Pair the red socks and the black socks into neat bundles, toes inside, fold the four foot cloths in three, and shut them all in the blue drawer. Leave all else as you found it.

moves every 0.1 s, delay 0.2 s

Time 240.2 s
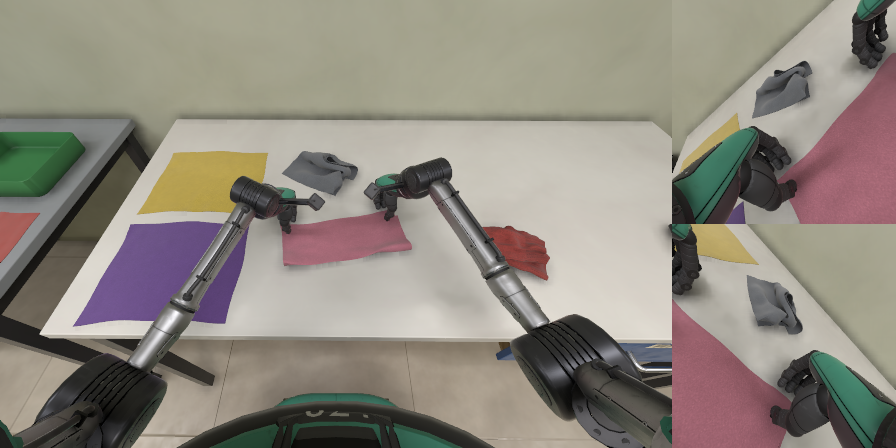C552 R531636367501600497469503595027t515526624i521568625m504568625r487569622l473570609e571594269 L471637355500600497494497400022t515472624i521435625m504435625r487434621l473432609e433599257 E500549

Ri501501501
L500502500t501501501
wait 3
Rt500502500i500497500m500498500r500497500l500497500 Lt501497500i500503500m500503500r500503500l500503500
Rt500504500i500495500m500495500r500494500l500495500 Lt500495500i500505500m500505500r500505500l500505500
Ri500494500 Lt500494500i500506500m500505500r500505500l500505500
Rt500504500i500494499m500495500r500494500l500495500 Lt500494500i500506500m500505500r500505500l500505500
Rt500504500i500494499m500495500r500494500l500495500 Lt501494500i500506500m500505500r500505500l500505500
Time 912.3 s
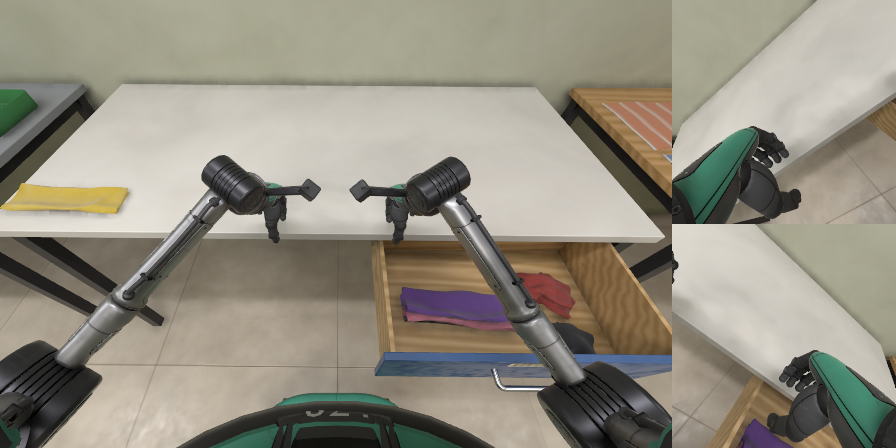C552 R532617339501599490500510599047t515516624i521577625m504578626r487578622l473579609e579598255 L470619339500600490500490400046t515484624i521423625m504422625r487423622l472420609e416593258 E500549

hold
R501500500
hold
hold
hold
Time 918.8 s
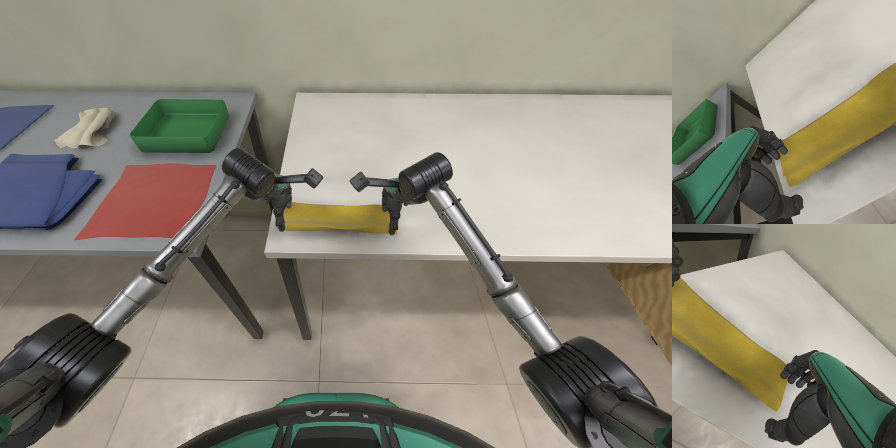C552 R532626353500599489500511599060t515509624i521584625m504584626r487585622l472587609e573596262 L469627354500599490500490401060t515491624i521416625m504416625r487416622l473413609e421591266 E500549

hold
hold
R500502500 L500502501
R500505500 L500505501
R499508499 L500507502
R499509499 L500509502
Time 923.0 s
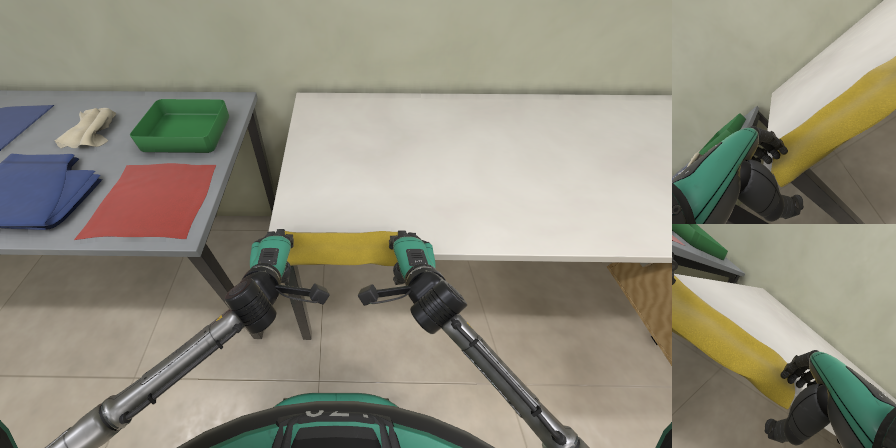C552 R535639331500593538500462593060t515509624i521585625m505584625r487585622l473587609e584599219 L472640330500593538500538407061t515491624i521416625m505415625r487416622l473413609e411597230 E500549

R500504500511501500500e486501483 L499506500511500500500
R500504500511501500500m499501500 L499506500511499500500
R500503501512500500500m500501500 L499506500511499500500
R500503501512500500500 L500505500511500500500
R500504500511500500500 L500505500511500500500m500502500
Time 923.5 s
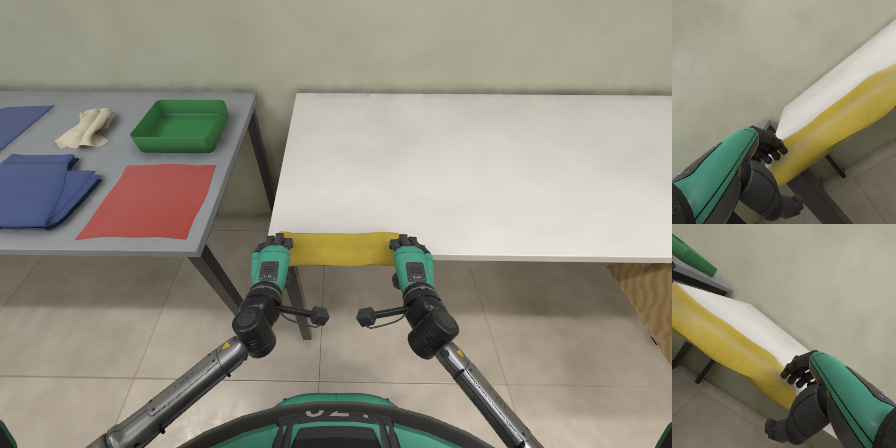C552 R535640331500583556500444583060t515509624i521585625m504584625r487585622l473587609e577600211 L472642330500583556500556417060t515491624i521416625m504417625r487416622l473413609e414598223 E500549

R500504500510500500500 L499505501510500500500e503502499
R500504501510500500500 L500505501510500500500e501501502
R500503501510500500500 L500504501510500500500m500501500
R500502502510500500500 L500504501509500500500
R500503502509500500500 L500503502509500500500
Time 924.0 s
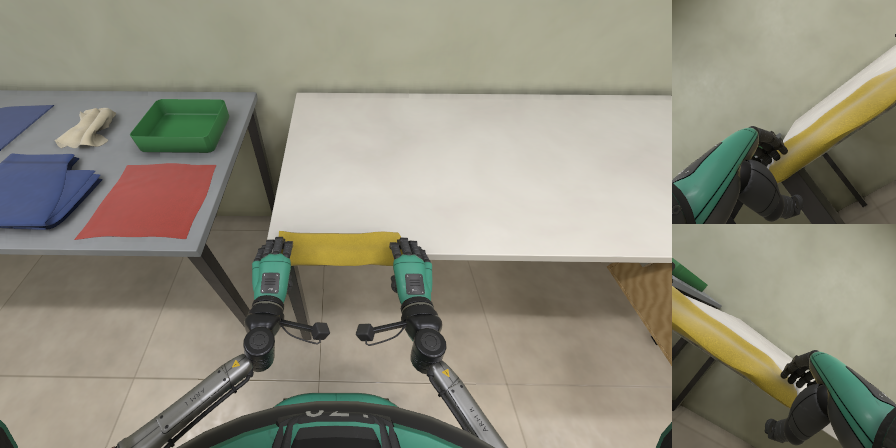C552 R535642332500571570500430571061t515509624i521585625m504584625r487585622l473587609e571600207 L472643331500571571500571429059t515491624i521416625m504417625r487416622l473413609e416599223 E500549

R500502502509500500500 L500503502509500500500m501500500
R500502501508500500500 L500503502508500499500m501500501
R500502501507500500500 L500502502507500499500
R500502501507500500500 L500502502507500500500
R500502501507500500500 L500502502507500500500m499500500
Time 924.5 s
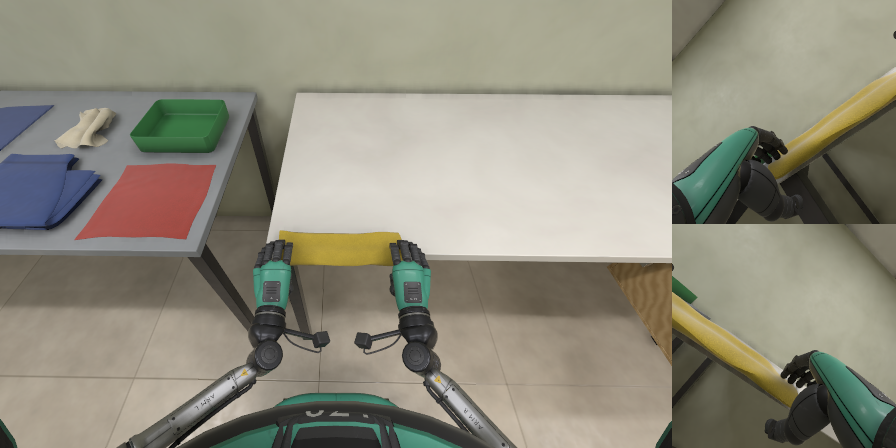C552 R535643333500559580500420559061t515509624i521585625m504584625r487585622l473587609e578600214 L472644332500559580500580441060t515491624i521416625m505416626r487416622l473413609e417600226 E500549

R500502502506500500500 L500501501506500500500
R500502502505500500500 L500501501505500500500
R500501501504500500500 L500501501504500500500
Lm500499499
R500499500501500500500
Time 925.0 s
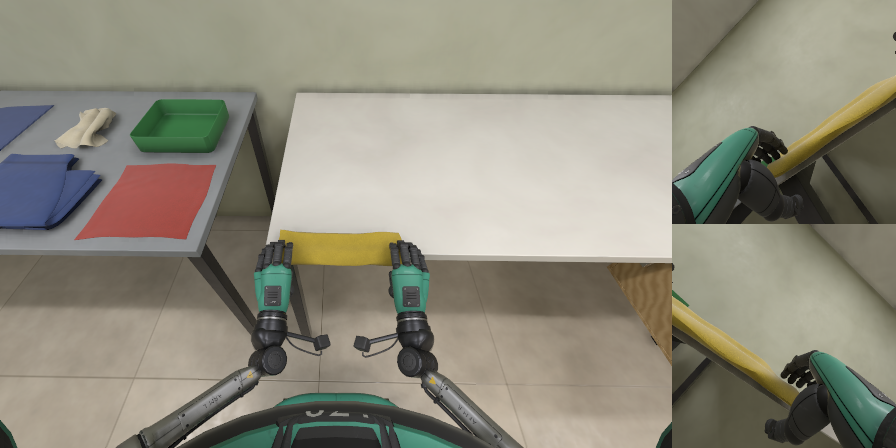C552 R535643334500551586500414551061t515509624i521585625m504584625r487585622l473587609e579601219 L472645333500551586500586449060t515491624i521416625m504416626r487416622l473413609e418600229 E500549

hold
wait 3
L499500500
hold
hold
hold
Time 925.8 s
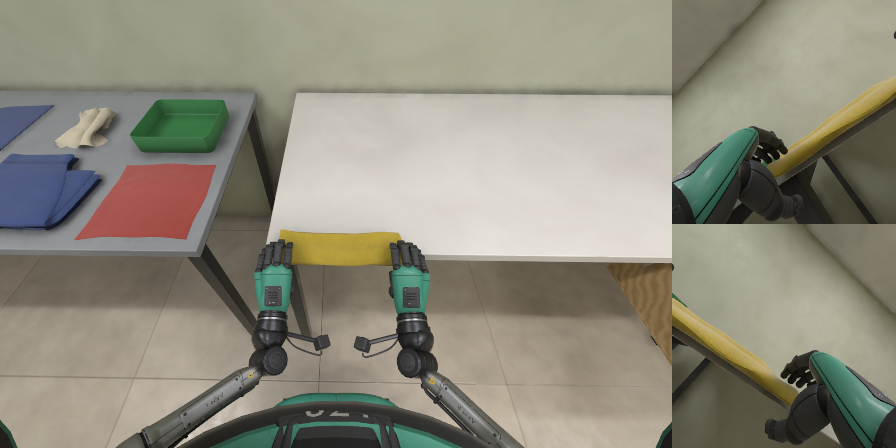C552 R535643334500550587500413550061t515509624i521585625m504584625r487585622l473587609e579601219 L472645333500550586500586450060t515491624i521416625m504415625r487416622l473413609e418600229 E500549

R500499502 L500499502
R500498504 L500498504
R500498505 L500497506
R500499506 L500498507
R500500506 L500499508
R500500505 L500500507
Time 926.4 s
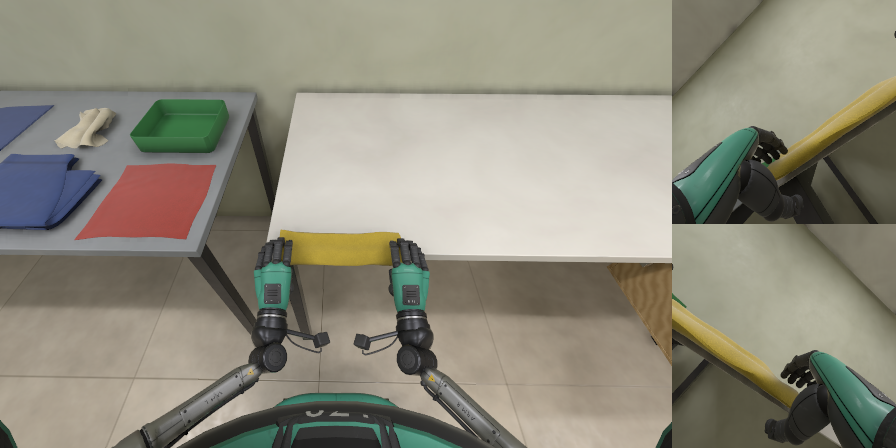C552 R535643335500550587500413550061t515509624i521585625m504584625r487585622l473587609e578601220 L472644335500550586500586450060t515491624i521416625m504415625r487416622l473413609e419601230 E500549

R500500503 L500499504
hold
L500500500
R499499500
Rt500503500i500497500m500497500r500497500l500498500 L500499500t500497500i500503500m500503500r500503500l500503500
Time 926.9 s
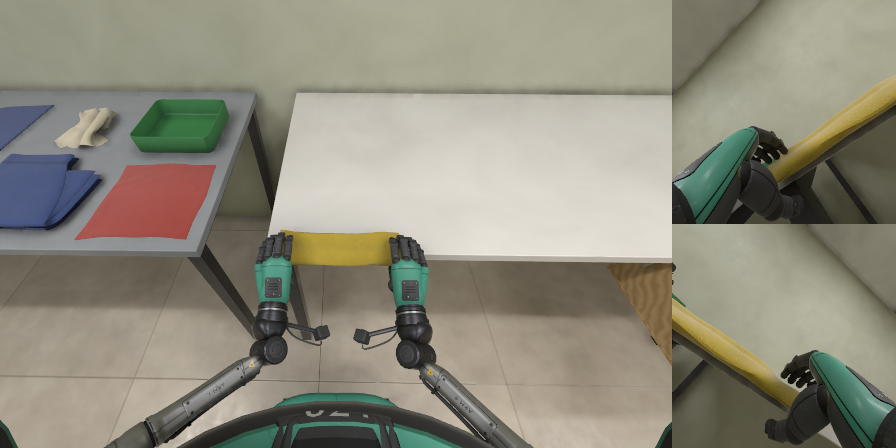C552 R535643337500550587500413550061t515509624i521585625m504584625r487585622l473587609e578602221 L472644337500550586500586450060t515491624i521416625m504415625r487416622l473413609e419601231 E500549

R500497499t500505500i500495500m500495500r500495500l500496500 L500497499t500495500i500505500m500505500r500505500l500505500
R500494497t500505500m500495500r500495500l500496500 L500495497t500495500i500505500r500505500l500505500
R501494497t500504500i500495500m500495500r500495500l500496500 L500494497t500495500i500505500m500505500r500505500l500505500
R500496498t500504500i500495500m500495500r500495500l500496500 L500495498t500496500i500505500m500505500r500505500l500505500
R500497498t500504500i500495500m500495500r500495500l500496500 L499497499t500496500i500505500m500505500r500505500l500505500
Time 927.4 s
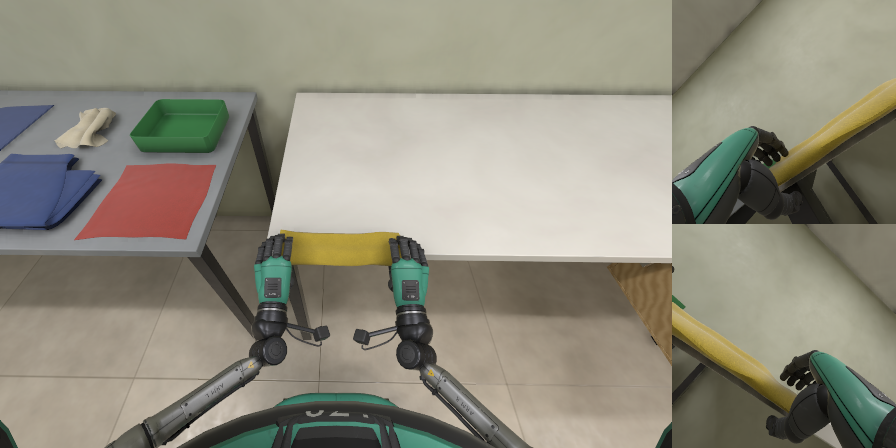C552 R535641337500550587500413550048t515515624i521578625m504577625r487578622l473581609e579601220 L472642336500550586500586450048t515485624i521422625m504422625r487422622l473421609e418600230 E500549

R500497498t500504500i500495500m500495500r500494500l500496500 L499497498t500496500i500505500m500504500r500505500l500505500
R501497499t500504500i500495500m500495500r500494500l500496500 L500497498t500496500i500504500m500504500r500505500l500505500
R500497499t500504500i500495500m500495500r500494500l500496500 L500497498t500496500i500504500m500504500r500506500l500505500
R500497498t500504500i500495500m500495500r500494500l500496500 L500497498t500496500i500504500m500504500r500506500l500505500
R500497498t500505500i501495500m500495500r500494500l500496500e498500495 L500497498t500496500i500504500m500504500r500506500l500505500
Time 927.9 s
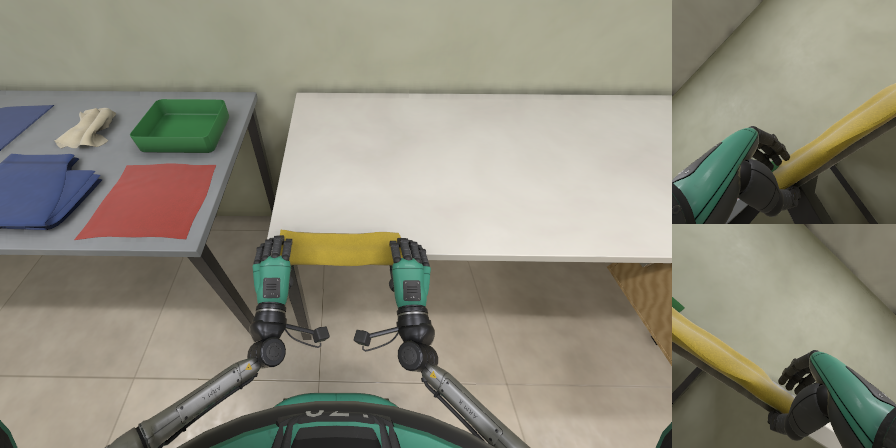C552 R535639336500550587500413550036t515520624i520571625m504570625r487570622l473575609e579601219 L472641335500550586500586450036t515480624i521429625m504428625r487430622l473428609e417600229 E500549

R500497498t500505500i501495500m500495500r500494500l500496500 L500497499t500496500i500504500m500504500r500506500l500505500
R500497498t500505500i500495500m500495500r500494500l500495500 L500497499t500495500i500504500m500504500r500506500l500505500
R500496499t500505500i500495500m500494500r500494500l500495500 L500497499t499495500i500504500m500504500r500506500l500505500
R500497499t500505500i500494500m500494500r500494500l500495500 L500497498t499495500i500504500m500504500r500506500l500505500
R500497498t500505500i500494500m500494500r500494500l500495500 L500497498t500495500i500504500m500504500r500506500l500505500
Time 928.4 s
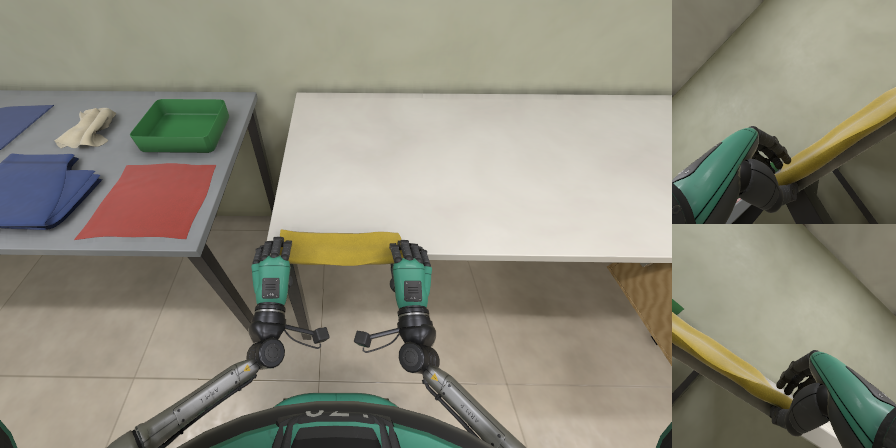C552 R535638335500550587500413550020t515527625i521563626m504562626r487560622l473568609e579601217 L472639335500550586500586450023t515473624i521435625m504434625r487439622l473436609e417600228 E500549

R500497498t500505500i500494500m500494500r500494500l500495500 L500497498t500495500i500505500m500504500r500506500l500505500
R500497498t500506500i500494500m500494500r500494499l500494500 L500497498t500495500i500505500m500504500r500506500l500505500
R500498498t500507499i500493499m500494499r500494499l500494500 L500498498t500495500i500505500m500504500r500506499l500505500
R500498498t500508499i500492499m500493499r500494500l500494500 L500498498t500495500i500505500m500505500r500506499l500505500
Rt499506499i500494499m500494499l500494500 Lt500495500i500505500m500505500l500505500
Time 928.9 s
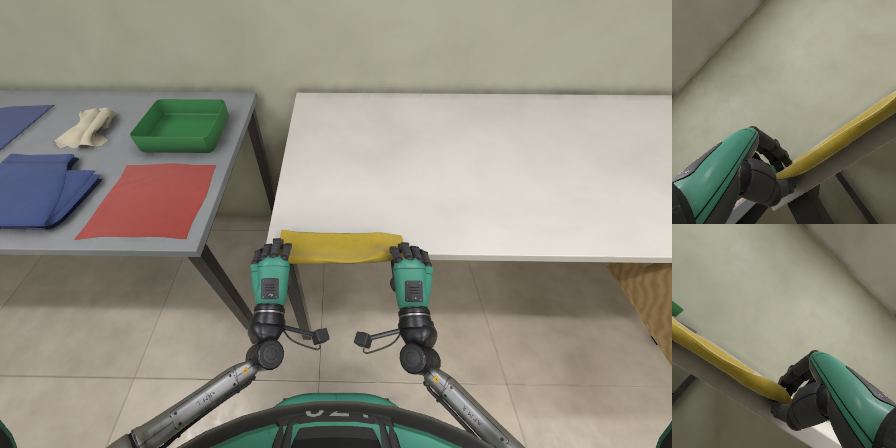C552 R535636334500550587500413550005t516534625i521554626m504553626r487551621l472559609e579600216 L472638334500550586500586450009t515466625i521443625m504441625r487449622l472444609e416599227 E500549

R500499499t500507499i500493498m500494499l500494500 L500499499t500495500i500505500m500505500r500502500l500505500
Rt501517494i499490496m501494497l500494500 Lt500494499i500506499m500505500
Rt503532486i497483492m501490494 Lt500492500i500507499m500505500
Rt505543478i496477489m502486492 Lt500496499m500506499
Rt505542478 Li499503499m500507499
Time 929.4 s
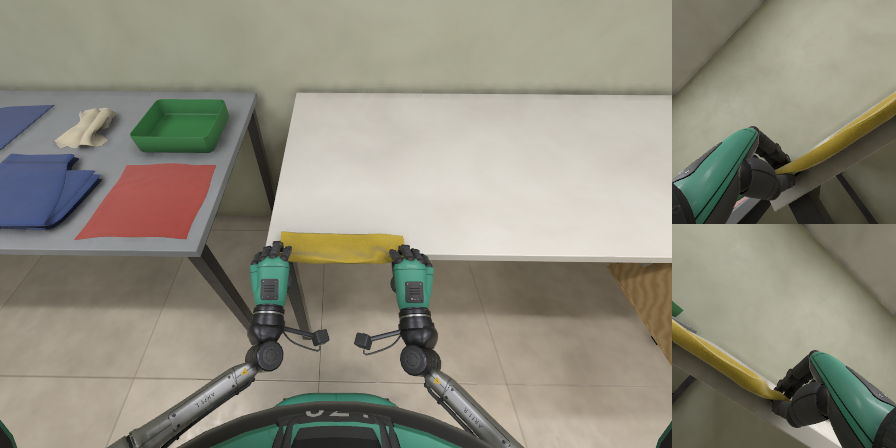C552 R535636333500550587500413550002t515534625i523551626m504552627r487547622l472550610e579600215 L472637333500550586500586450002t515463626i522446626m504446626r487453621l472451609e416599227 E500549

Lt501479493i498511496m501507497
Rt505542478i496476488 Lt503464484i497518492m501509494
Lt506454475i497524488m502512492
hold
Ri497475488
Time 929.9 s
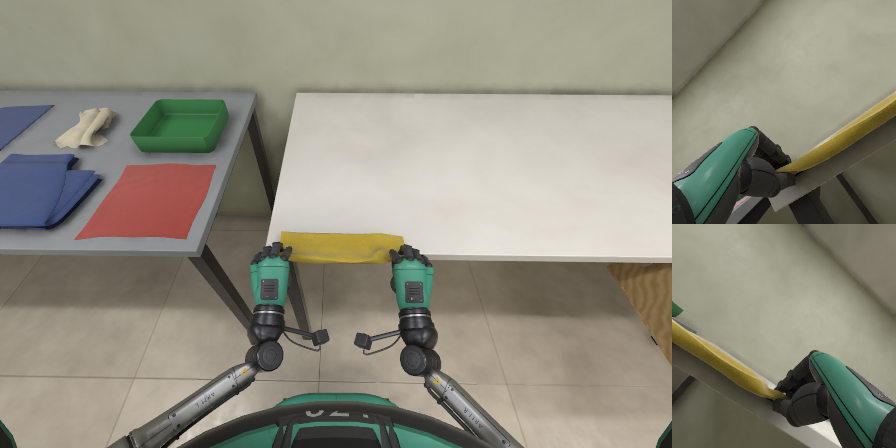C552 R535636333500550587500413550001t515535625i522551626m501551627r487547622l472549610e579600215 L472637333500550587500587450000t516462626i524447626m505448626r487453621l472451609e416599227 E500549

Lt504457476
Lm496512494
R500499500499500500500m504485492 L500500500
R500497501497500500500 L500497501497500500500
R500493502494500500500 L500494501494500500500
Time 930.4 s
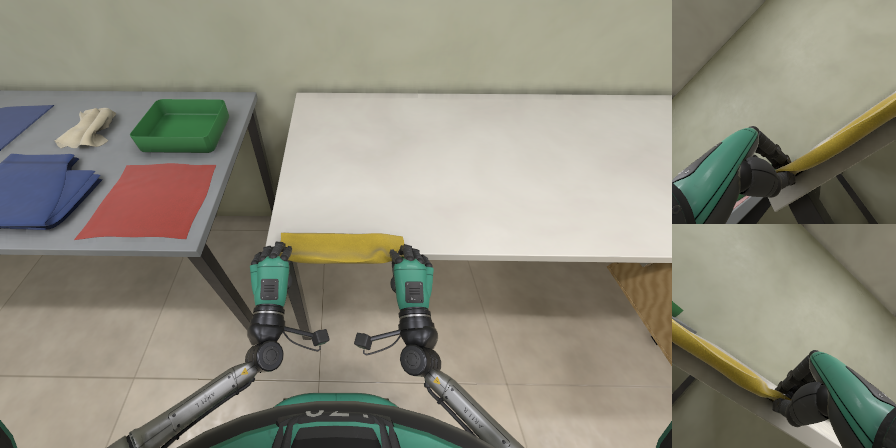C552 R535636333500551586500414551001t515535625i521551626m503552627r487548622l472549610e579600215 L472637333500550586500586450000t515461625i522446627m502449626r487453621l472451609e416599227 E500549

R500491502492500500500 L500491502492500500500i497526488
R500489502490500500500 L499489502490500500500
R500488503488500500500 L499487503488500500500t505457477
R501486503487500500500e467501481 L500486504487500500500
R501487504488500500500e477501490 L500487504487500500500
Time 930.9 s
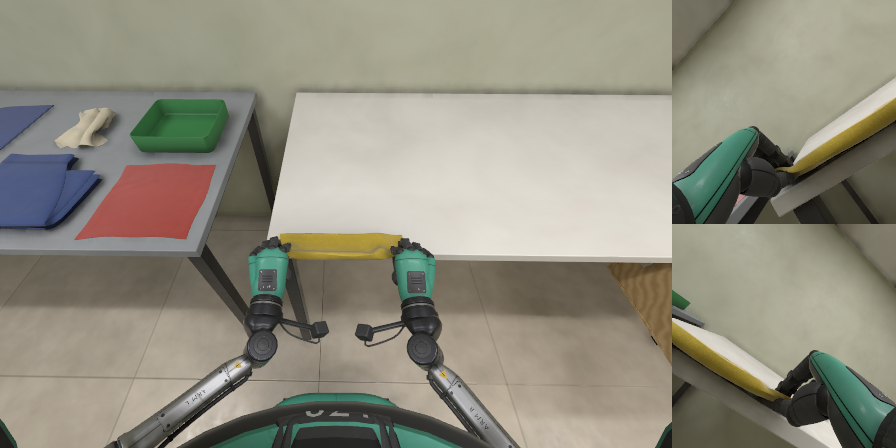C552 R534632334500563577500423563001t515535625i521550626m505552627r487547622l472549610e573600208 L471633334500563578500578437000t515461625i521446627m501450625r487453621l472451609e414598223 E500549

R501487505488500499500 L500488504488500500500i497527487m504511494
R500488506487500499500 L500489505487500500500
R500489505485500500500 L500488506485500500500t505457476m501512493
R500490504483500500500 L500488506484500500500
R499489504483499500500 L500488504484500501500
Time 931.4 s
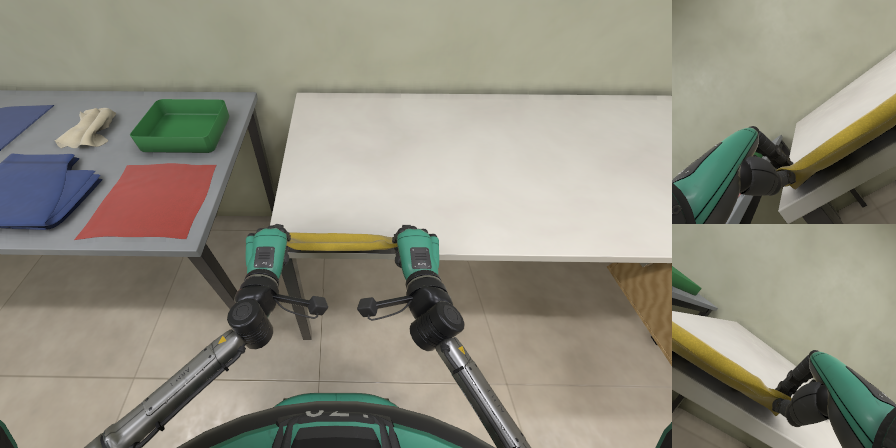C552 R535626336500579561501439579001t515535625i521550626m505552627r487547622l472549610e575601212 L471627336500580560501560420000t517460626i522446627m507449626r487453621l472451609e414598225 E500549

R499489503483499500500 L499488503484500501500
R500489502484500500500 L500488502484500500500
R500489501485500500500 L500489501484500500500
R500489500486500500500 L500489500485500500500
R501490499487499500500 L500490499487501500500
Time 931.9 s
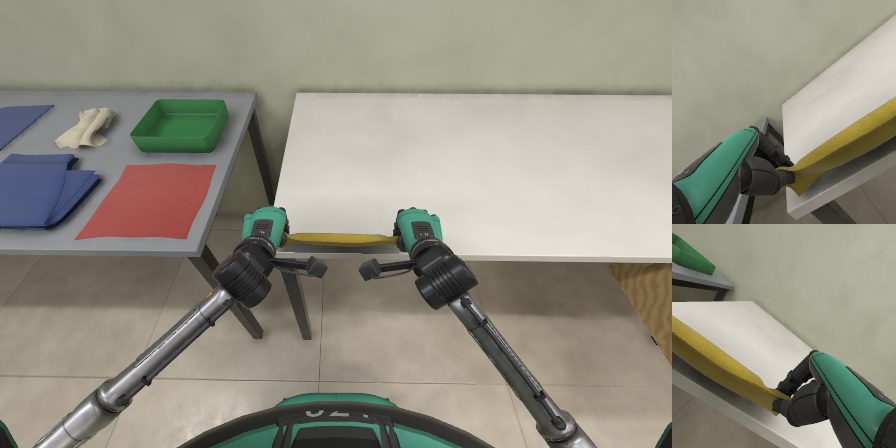C552 R535620337500594533500467594000t515535625i521550626m505551627r487547622l472549610e582601226 L471622336500594533500533406000t516460626i522446627m502450625r487453621l472451609e412598236 E500549

R500491499488499500500 L500491499489501500500m503511494
R500492499490500500500 L500492499490500500500
R500493500491500500500 L500493499491499500500
R501496500494500500500 L500496500494500500500
R501498500 L500498500
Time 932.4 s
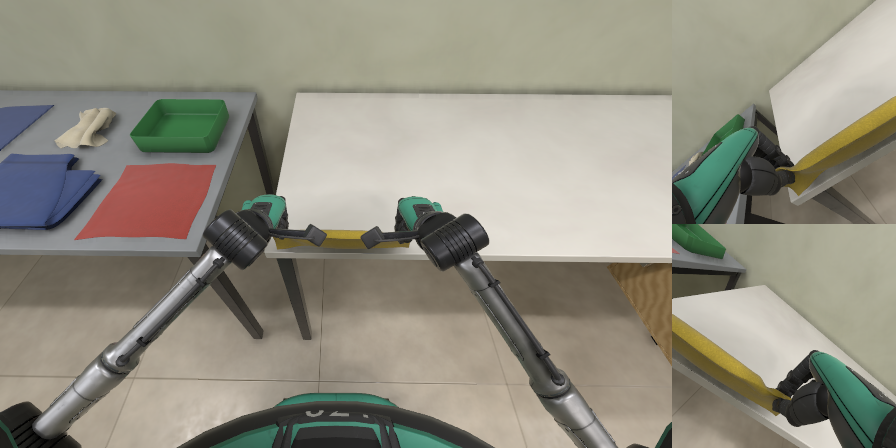C552 R535617335500599516500484599000t515535625i521550626m505551627r487547622l472549610e580601236 L472618335500599516500516401000t516460626i522446627m503450625r487453621l472451609e415597244 E500549

hold
hold
hold
hold
R500500500
hold
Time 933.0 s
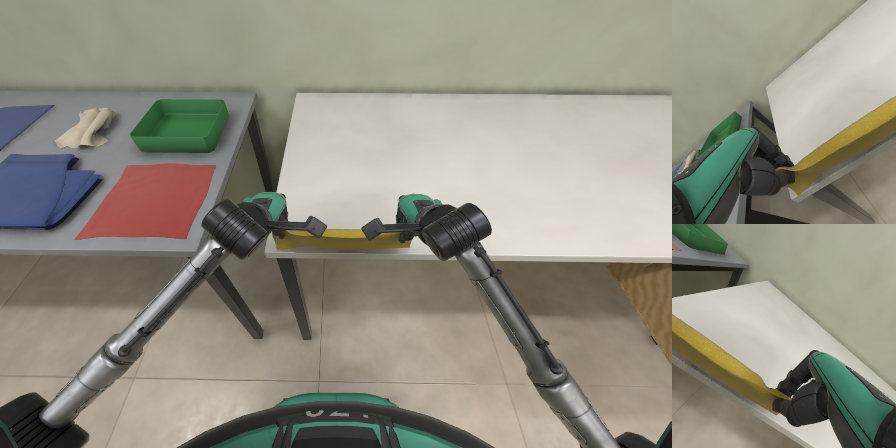C552 R535616335500599514500486599000t515535625i521550626m505551627r487547622l472549610e580601237 L472618335500599514500514401000t516460626i522446627m503450625r487453621l472451609e415597245 E500549

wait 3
B500498500
B500496500
B499492500
B498489500
B498485500
B498483500
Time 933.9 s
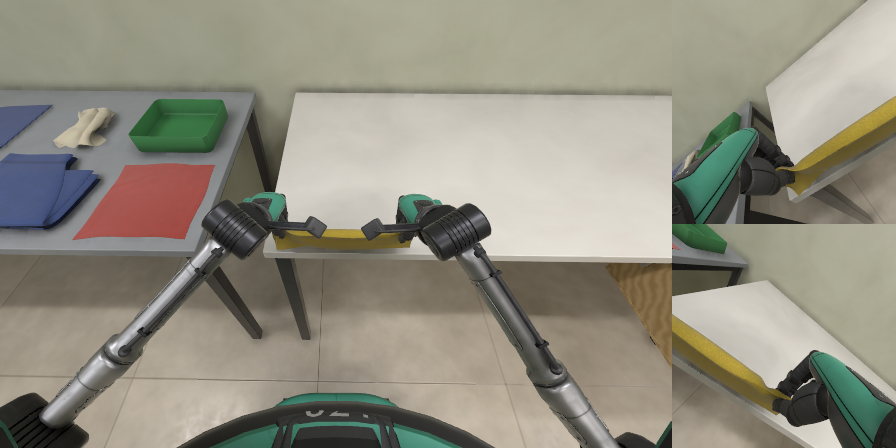C552 R535616335500599514500486599000t515535625i521550626m505551627r487547622l472549610e581601237 L472618335500599514500514401000t516460626i522446627m503450625r487453621l472451609e416597245 E500549

B498479500
B498477500
B498473500
B497471500
B496467500
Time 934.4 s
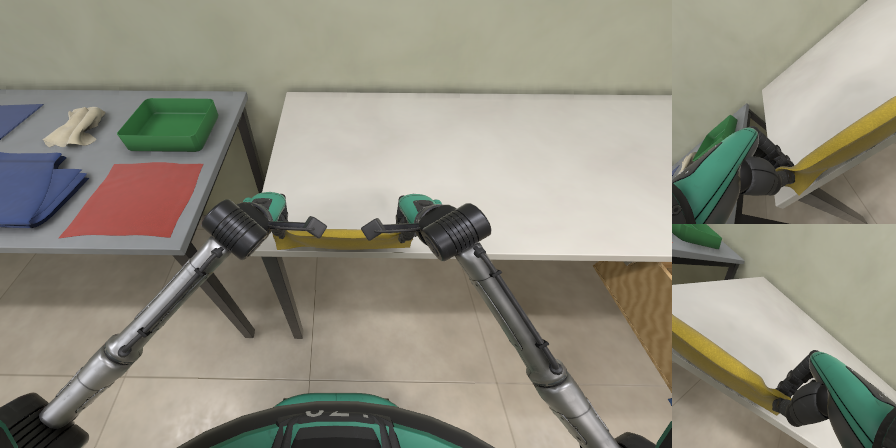C552 R535616335500599514500486599000t515535625i521550626m505551627r487547622l472549610e582601237 L472618335500599514500514401000t516460626i522446627m503450625r487453621l472451609e417597245 E500549

B496465500
B496462500
B496460500
B495457501
B495455501
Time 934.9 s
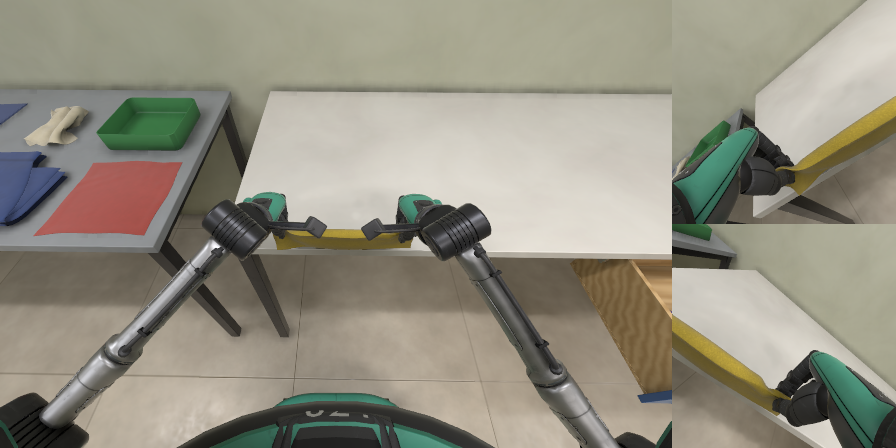C552 R535616335500599514500486599000t515535625i521550626m505551627r487547622l472549610e582601237 L472618335500599514500514401000t516460626i522446627m503450625r487453621l472451609e417597245 E500549

B495452500
B495450500
B495449500
B494447500
B494445500
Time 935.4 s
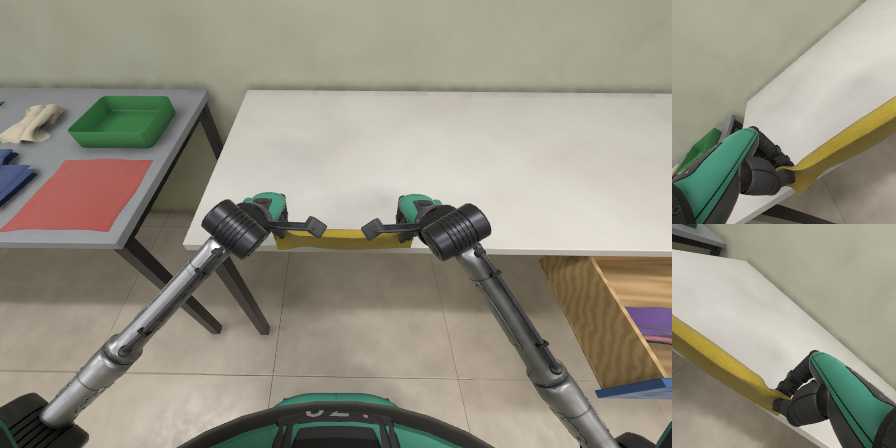C552 R535616335500599514500486599000t515535625i521550626m505551627r487547622l472549610e583601237 L472618335500599514500514401000t516460626i522446627m503450625r487453621l472451609e418597245 E500549

B494444500
B494442500
B493441500
B494440500
B494439500
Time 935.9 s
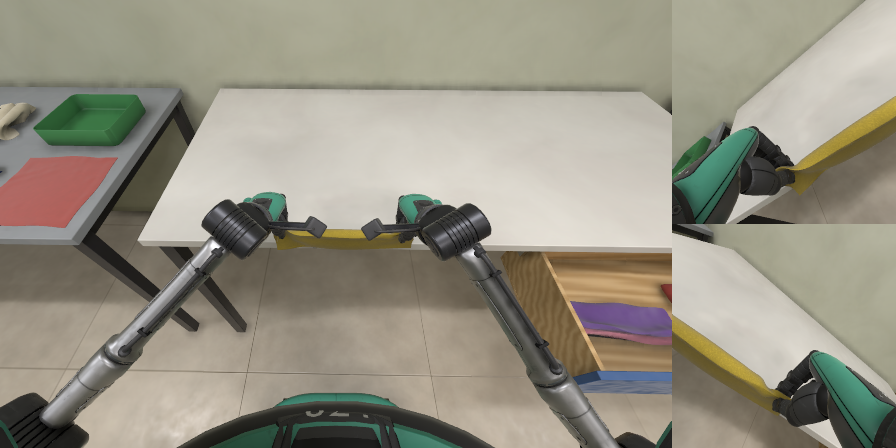C552 R535616335500599514500486599000t515535625i521550626m505551627r487547622l472549610e580601237 L472618335500599514500514401000t516460626i522446627m503450625r487453621l472451609e415597245 E500549

B493438501
B493438501
B493437500
B493437500
B493437500
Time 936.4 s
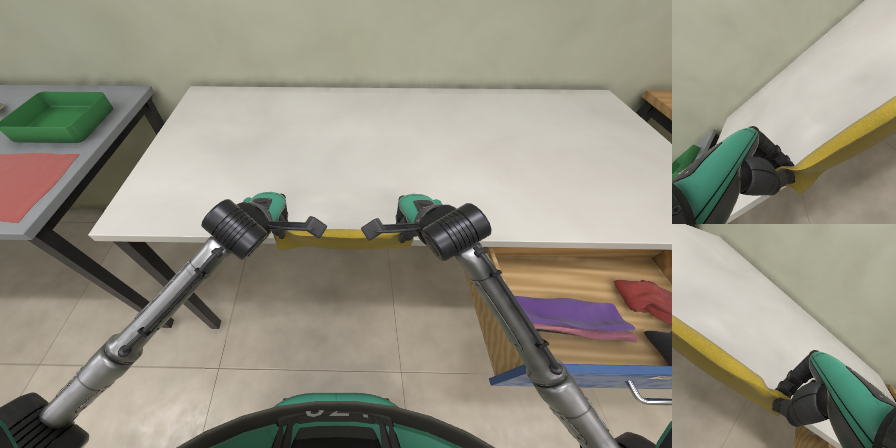C552 R535616335500599514500486599000t515535625i521550626m505551627r487547622l472549610e580601238 L472618335500599514500514401000t516460626i522446627m503450625r487453621l472451609e415597245 E500549

B494437500
B494437500
B493438500
B493439500
B494439500
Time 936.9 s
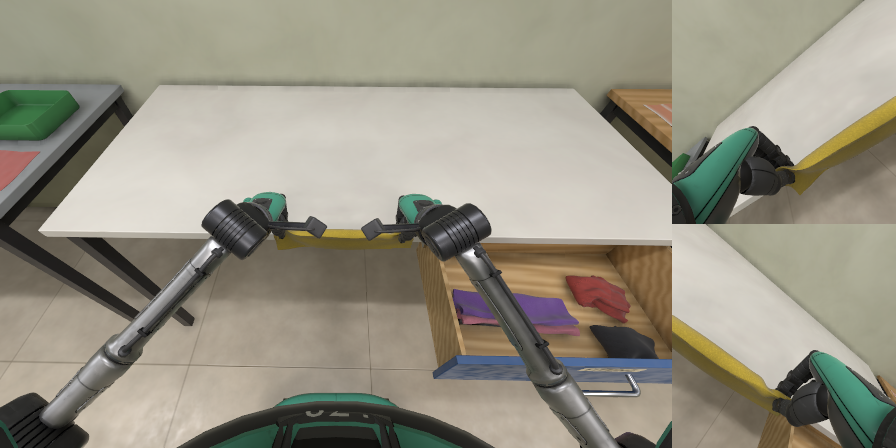C552 R535617335500599514500486599000t515535625i521550626m505551627r487547622l472549610e583601237 L471618335500599514500514401000t516460626i522446627m503450625r487453621l472451609e418597245 E500549

B494440500
B494441500
B494443501
B494444501
B494445500
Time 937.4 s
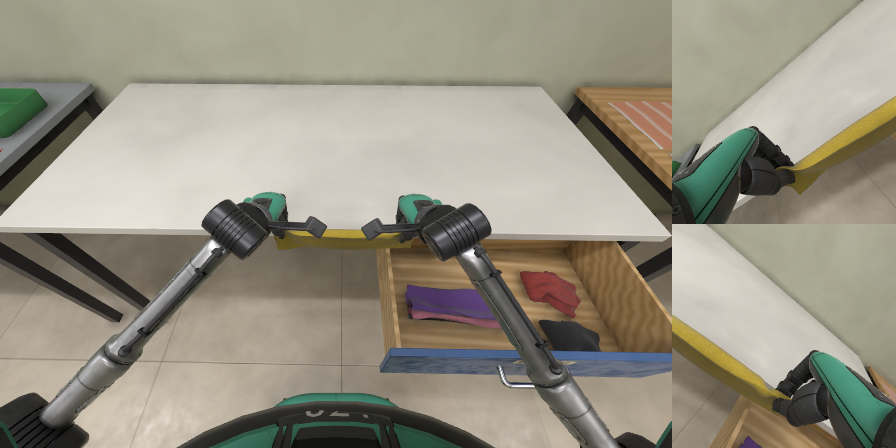C552 R535616335500599514500486599000t515535625i521550626m505551627r487547622l472549610e583601237 L471618335500599514500514401000t516460626i522446627m503450625r487453621l472451609e418597245 E500549

B494447500
B494449500
B495451500
B495453500
B495455500
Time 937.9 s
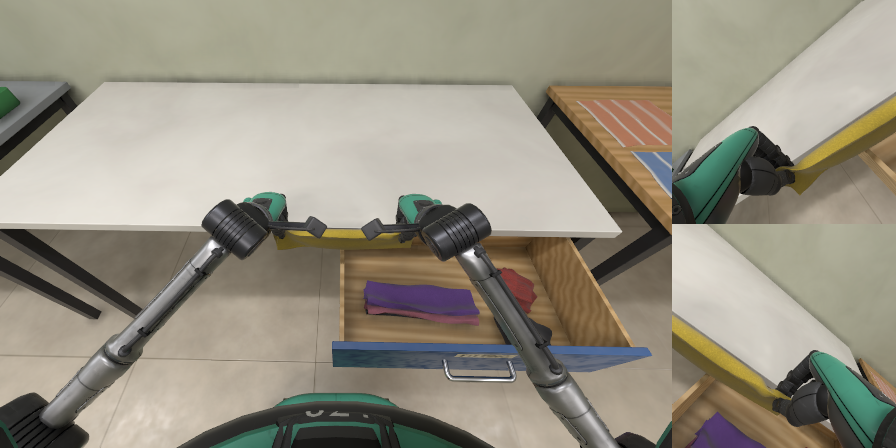C552 R535616335500599514500486599000t515535625i521550626m505551627r487547622l472549610e582601237 L471618335500599514500514401000t516460626i522446627m503450625r487453621l472451609e417597245 E500549

L499500500 B495458500
B496460500
B496463500
B497465500
B497468500
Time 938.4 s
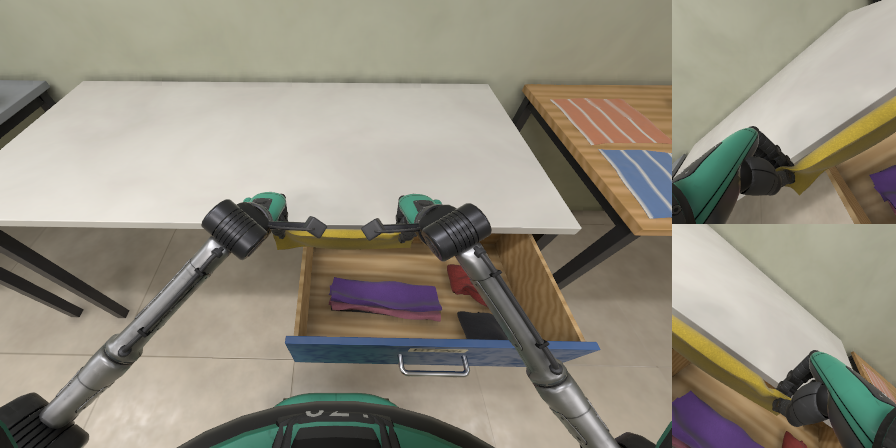C552 R535616335500599514500486599000t515535625i521550626m505551627r487547622l472549610e580601237 L471618335500599514500514401000t516460626i522446627m503450625r487453621l472451609e415597245 E500549

B497471500
B497474500
B497477500
B498480500
B498483500
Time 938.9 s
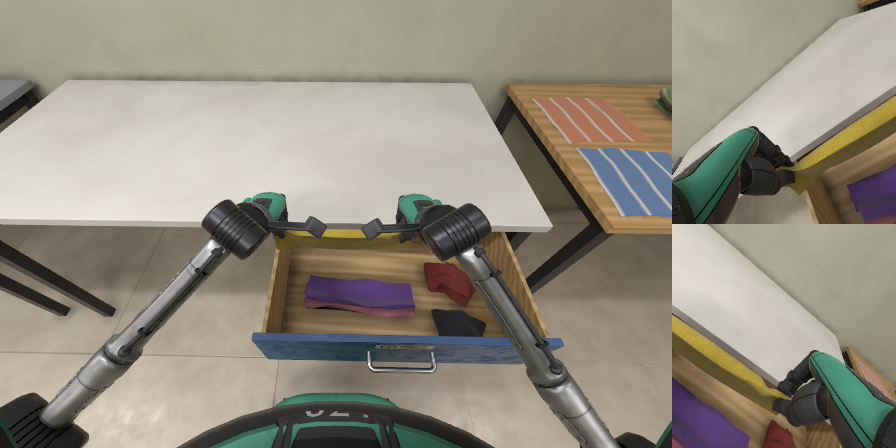C552 R535616335500599514500486599000t515535625i521550626m505551627r487547622l472549610e581601237 L471618335500599514500514401000t516460626i522446627m503450625r487453621l472451609e416597245 E500549

B499486500
B499490500
B499493500
B499496500
hold
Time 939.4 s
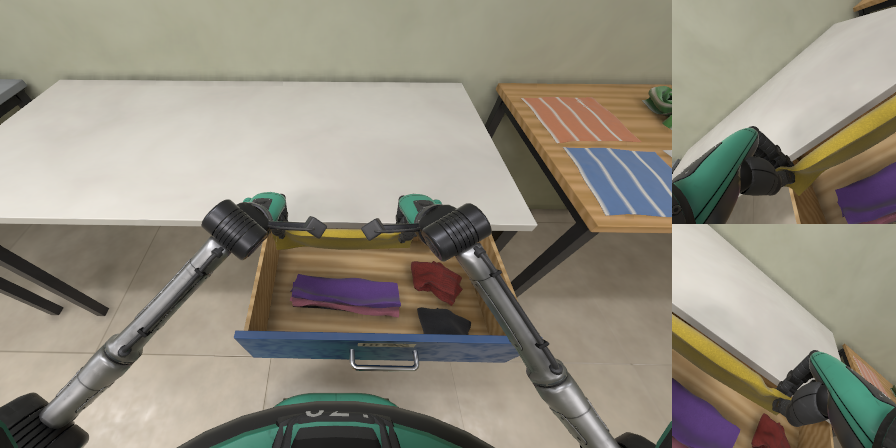C552 R535617335500599514500486599000t515535625i521550626m505551627r487547622l472549610e580601237 L471618335500599514500514401000t516460626i522446627m503450625r487453621l472451609e415597245 E500549

hold
hold
R500504501 L500504501501500500500
R501509502501500500500 L501509502
R502513502502500500500 L502513503502500500500
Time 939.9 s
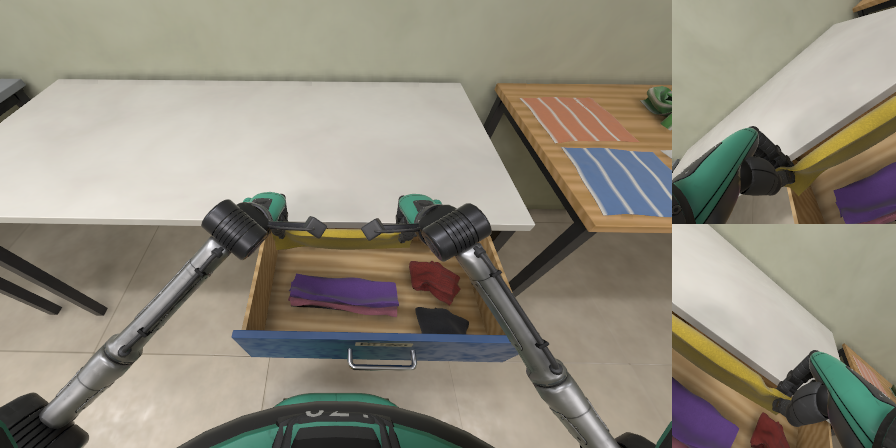C552 R535617335500599514500486599000t515535625i521550626m505551627r487547622l472549610e580601237 L472618335500599515500515401000t516460626i522446627m503450625r487453621l472451609e415597245 E500549

R502515503503500500500 L502514504
R501517504503500500500 L501517504503500500500
R501519504503500500500 L501519504503500500500
R502520504503500500500 L502521505503500500500
R502522505503500500500 L502521506503500500500
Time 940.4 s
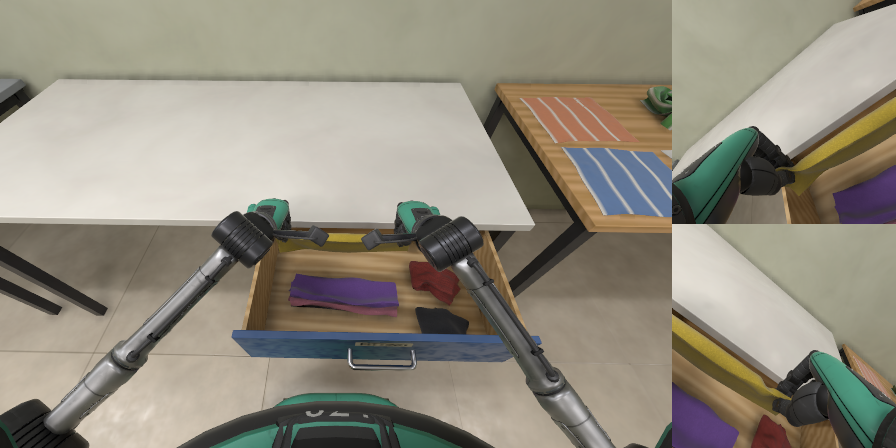C552 R535624337500598518500482598000t515535625i521550626m505551627r487547622l472549610e580601234 L472625337500598518500518402000t516460626i522446627m503450625r487453621l472451609e416598242 E500549

R502523506504500500500 L502523506504500500500
R501524506504500500500 L501524506505500500500
R501525506505500500500 L501525507505500500500
R502525507505500500500 L502525507505500500500
R502525508506500500500 L502525508505500500500
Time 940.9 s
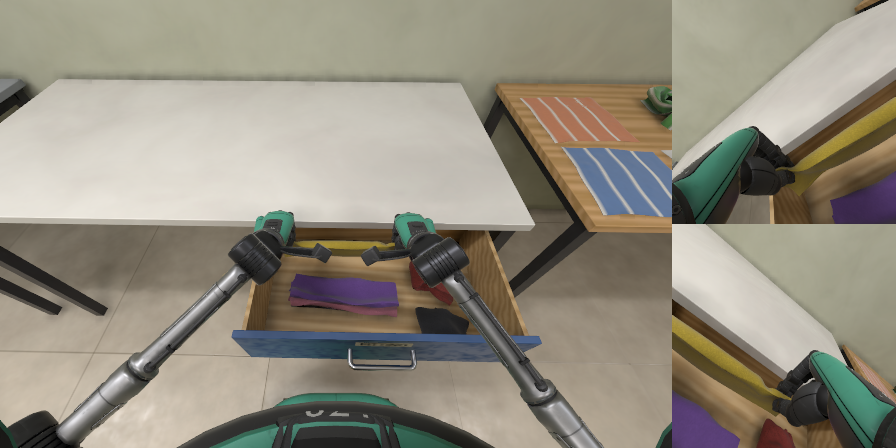C552 R536638341500597525500475597000t515535625i521550626m505551627r487547622l472549610e579602231 L473639341500597525500525403000t516460626i522446627m503450625r487453621l472451609e418600240 E500549

R502525508506500500500 L501526508506500500500
R501526508506500500500 L500526508506500499500
R501526508505500500500 L500525507506500499500e509503499
R500525507505500500500 L500524507505500500500e510503501
R500524507505500500500 L500524508505500500500e513504501
